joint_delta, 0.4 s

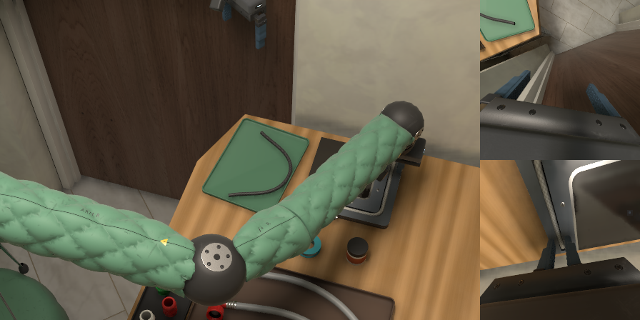R joints 65 54 -68 65 81 -73 -25, 944 -591 33, 20 13 -97, -55 83 0, 20. L joints 79 6 -76 72 75 -98 63, 872 -162 175, 0 0 -100, 0 100 0, 110. Torso joints 676. Camera 81 -1197 1411, 36 48 -80, 78 -62 -3

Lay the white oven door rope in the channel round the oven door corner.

R504507502513500490507540 L500501500501500500500500
